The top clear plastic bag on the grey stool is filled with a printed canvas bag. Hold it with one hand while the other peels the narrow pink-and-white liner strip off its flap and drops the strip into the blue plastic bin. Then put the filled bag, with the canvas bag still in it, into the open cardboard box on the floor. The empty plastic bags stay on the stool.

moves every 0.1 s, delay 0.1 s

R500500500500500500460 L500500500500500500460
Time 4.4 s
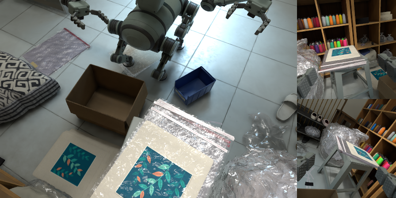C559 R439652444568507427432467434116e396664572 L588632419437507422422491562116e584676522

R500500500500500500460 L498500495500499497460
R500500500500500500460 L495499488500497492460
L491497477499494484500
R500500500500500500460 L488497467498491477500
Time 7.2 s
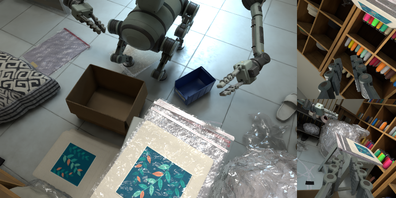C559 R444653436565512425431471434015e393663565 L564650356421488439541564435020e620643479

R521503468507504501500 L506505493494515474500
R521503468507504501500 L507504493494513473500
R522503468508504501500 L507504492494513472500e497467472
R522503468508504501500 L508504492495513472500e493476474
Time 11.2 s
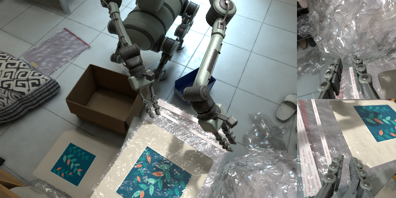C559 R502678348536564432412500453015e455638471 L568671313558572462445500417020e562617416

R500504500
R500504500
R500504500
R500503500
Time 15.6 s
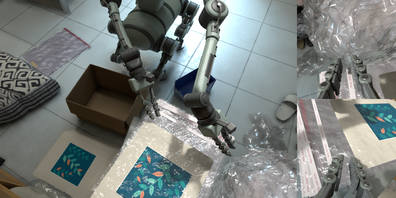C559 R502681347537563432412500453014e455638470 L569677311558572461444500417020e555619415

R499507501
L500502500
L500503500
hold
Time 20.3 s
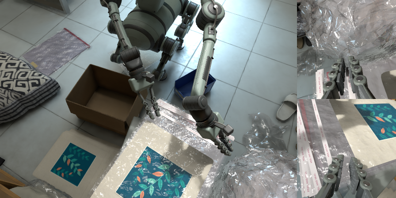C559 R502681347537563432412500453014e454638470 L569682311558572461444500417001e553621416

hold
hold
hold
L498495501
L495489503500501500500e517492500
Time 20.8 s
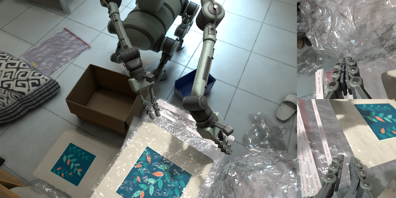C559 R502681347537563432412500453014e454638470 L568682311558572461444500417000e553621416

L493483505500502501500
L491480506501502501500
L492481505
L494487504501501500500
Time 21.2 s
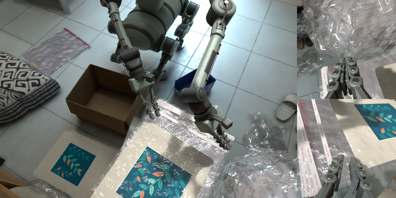C559 R502681347537563432412500453014e454638470 L566675313557572460442499418000e562617416

L497494502
hold
hold
L500501500
hold
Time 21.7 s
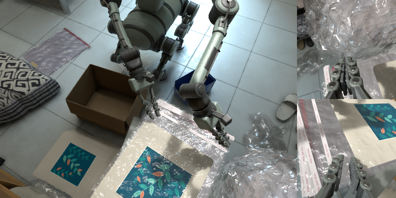C559 R502681347537563432412500453014e454638470 L564671314556572460442500419000e564616416

L501501499500500500518
L503505498
L504509497500499500500
L507513495500498500500
L508515494500498500500
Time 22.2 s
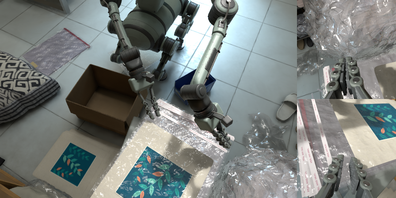C559 R502681347537563432412500453014e454638470 L565672314556572460442500419000e563616416

L506516496
L502515497
L501512498
L500510500
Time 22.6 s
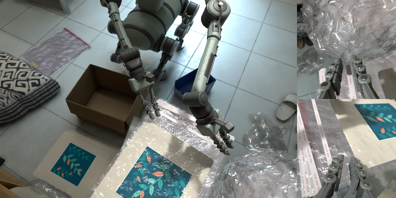C559 R502681347537563432412500453014e454638470 L568678312557572461444500417018e557619416

L501508500
L500506499
L500505500500499500500
hold
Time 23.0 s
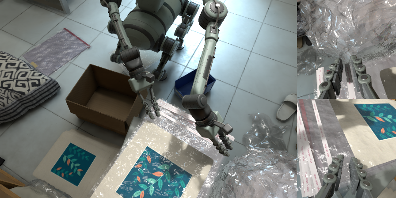C559 R502681348537563432412500453014e455638470 L568681312557572461444500417018e555620416

L500504500500500500500
hold
R499508500
Re499497498
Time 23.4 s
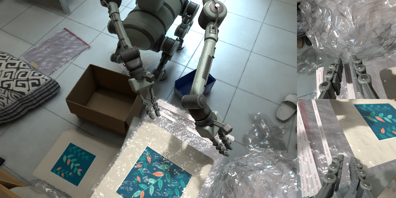C559 R502681348537563432412500453014e455638470 L568681312558572461444499417018e555620416

hold
R499507501
hold
R499508501
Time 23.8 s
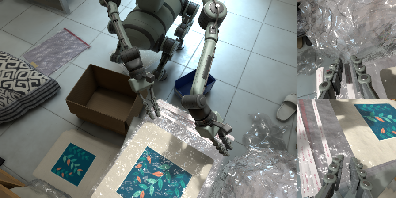C559 R502681347537563432412500453014e454637470 L568681312558572461444499417018e555620416

L500504500501500500491
L500504500501500500491
L500504500500500500491
hold
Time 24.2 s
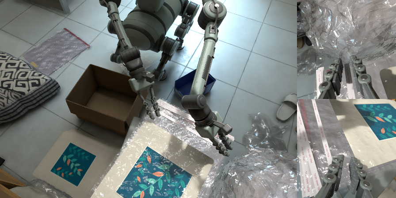C559 R502681347537563432412500453014e454637470 L568681312558572461444500417018e555620416

hold
L501503500501500500493
L500504500
hold
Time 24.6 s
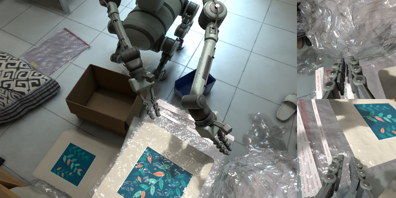C559 R502681347537563432412500453014e454637470 L568681312558571461444500417003e555620416

L500503500501500500495
hold
L500504500500500501500
hold
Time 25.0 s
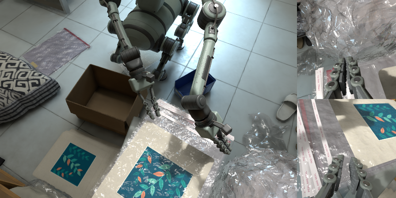C559 R502681347537563432412500453014e454637470 L568681312558572461444500417001e554620416

hold
hold
hold
L498497502
L495491504501501500500
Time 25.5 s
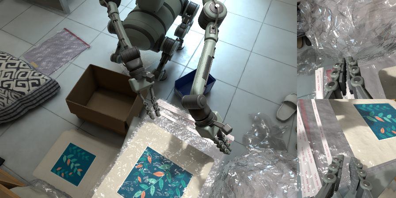C559 R502681347537563432412500453014e454637470 L568681312558572461444499417001e555620416

L493484505
L491481506501501500500
L493482505501502500500
L495487504
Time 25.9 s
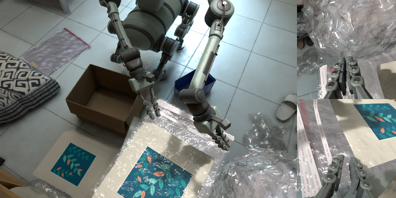C559 R502681347537563432412500453014e454637470 L565675314557572460443500418001e561618416

L497494502
hold
hold
hold
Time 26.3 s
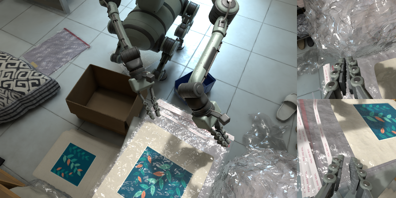C559 R502681347537563432412500453014e454637470 L563671315556572460442501419001e564616416

hold
L500502499
L500503499
hold
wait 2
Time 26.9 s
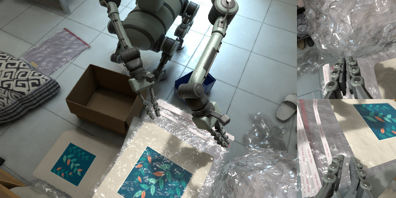C559 R502681347537563432412500453014e454637470 L563671315556572460442501419001e564616416

L498496502500501500500
L495491503500502500500
R498507501 L493484505499503500500
L490479507499504499500
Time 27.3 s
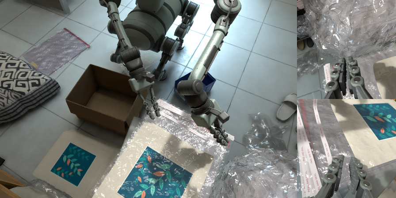C559 R502681347537563432412500453014e454637470 L561668316556572458440500420001e566615416

L489475508500504499500
L488475508500504499500
L489475508499504500500
L489476508500504500500
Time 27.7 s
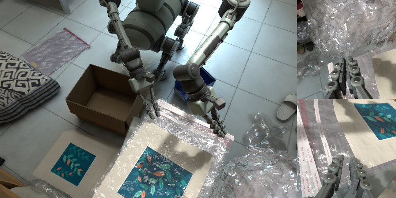C559 R502681347537563432412500453014e454637470 L556657320554570453435500424001e572612417

L488476508500504499500
L489477507500504499500
L492483505500503499500
L495489504
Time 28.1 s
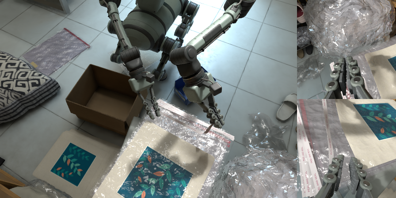C559 R502681347537563432412500453014e454637470 L552647323551570450430500428001e576608418

L498496502500501500500
L499499500
hold
L500501499
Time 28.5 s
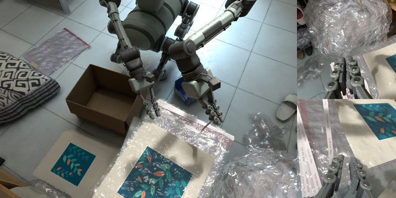C559 R502681347537563432412500453014e454637470 L550643324550569449429500430001e577607418

hold
hold
hold
L498495501500501500500
L495488504500503500500
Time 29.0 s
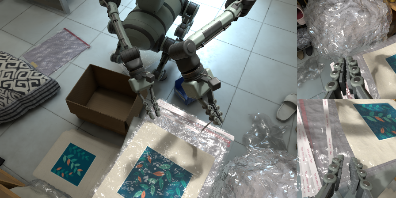C559 R502681347537563432412500453014e454637470 L551643324551569449429500430001e577607418

L492477507499506499500
L490468509499508499500
L488463511499509499500
L487462511500509499500
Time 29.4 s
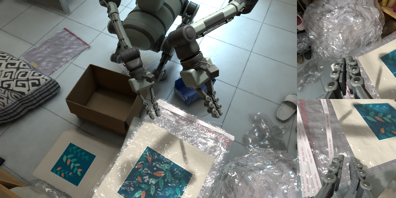C559 R502681347537563432412500453014e454637470 L547633327547568444423499436001e580604419

L486462511500510500500
L487461511499510500500
L488461511499509499500
L487462511500509499500
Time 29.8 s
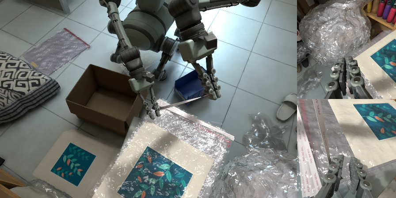C559 R502681347537563432412500453014e454637470 L541616332538567436414499448001e584598421

L487461511499510499500
L487461511499510499500
L488462513499510499500e503484503
L491465516499511499500
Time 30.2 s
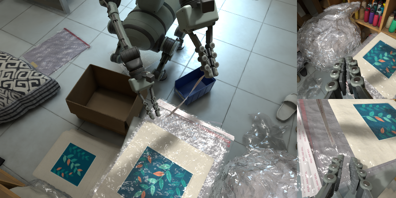C559 R502681347537563432412500453014e454637470 L536598338529565430408500462001e584592421

L504482523500512500500
L517501530500512500500
L526518532500511500500
R499507501 L529529530500510500500
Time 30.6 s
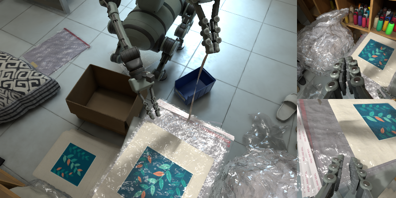C559 R502681347537563432412500453014e454637470 L537589348516564425402500479001e594590427

L528537525501509500500
L525542521501508500500
L522547518501508500500
L519549515501508500500
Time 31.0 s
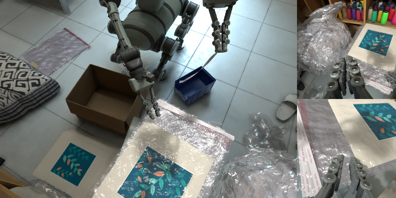C559 R502681347537563432412500453014e454637470 L547601359507564423400500492001e615597444

L515549511501508500500
L514550510501508500500
L514550509501507500500
L513550509501507500500e513497528
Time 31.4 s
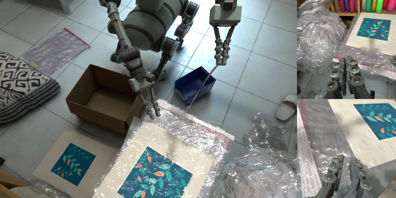C559 R502681348537563432412500453014e454637470 L556625366496564423400501505001e626597463

L513550511501508500500e510496527
L513549514501509500500e510496527
L512548519501510500500
R498506500 L511544523501511500500
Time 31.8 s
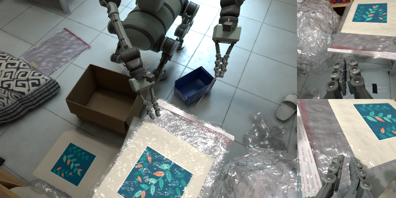C559 R502681348537563432412500453014e454637470 L562647371487564424402501517001e631596475

L511542529502512500500
L510539533502513500500
R499506501 L509534538501514499500
L508530542502514499500
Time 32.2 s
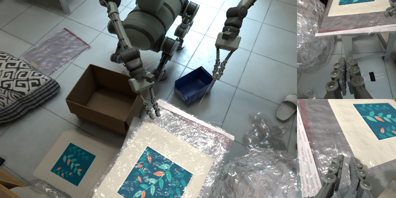C559 R502681347537563432412500453014e454637470 L567666384474565429406500535001e633592486

L506525546502514499500e500485524
L505521548502515499500e499481523
L504517550502515499500
L503514550502515498500
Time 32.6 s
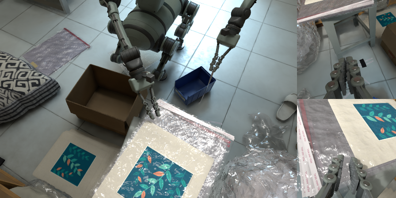C559 R502681347537563432412500453014e454637470 L569676401462567436415501552001e634585498

L503512551503516498500e490462496
L502511551503516499500e489463489
L502512551502515499500e490469486
L503512550502515498500e490475482
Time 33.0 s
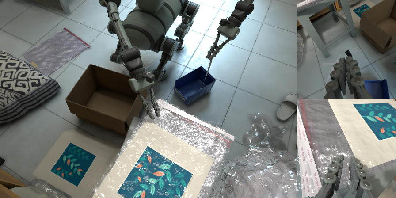C559 R502681347537563432412500453014e454637470 L571682427448569450431501573001e630571500

L503511547503514498500e491481481
L502510543503513499500e493487481
L501508531502510499500e495493482
L501506519501506499500e497497487
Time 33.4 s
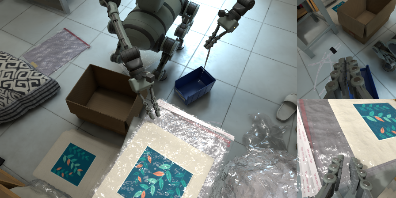C559 R502681347537563432412500453014e454637470 L572686448441571463448501585001e626562493

L501504508e498499493
Le499500497
hold
L500500500
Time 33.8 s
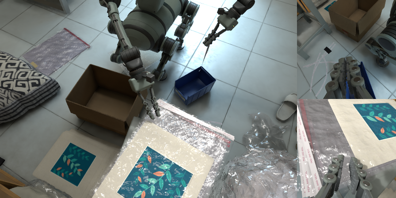C559 R502681347537563432412500453014e454637470 L572688453439572467452501588001e626562490

hold
hold
hold
L500500500
